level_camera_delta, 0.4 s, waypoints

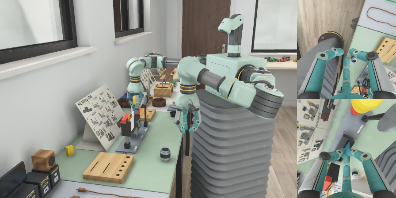R -85 487 1404, -2 100 1, 97 2 -24, 0, tips 0 -10 147, 6 4 146, -5 4 146. L 140 416 922, -1 100 0, -85 -1 -53, 18, tips 0 17 146, 15 -8 146, -15 -8 146. Base. Camera 670, -1 30 95, 100 2 0

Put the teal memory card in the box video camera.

R500506501500500501499t500513493i485490489m516490489 L500500500500500500499t500500500i500500500m500500500 B500500500
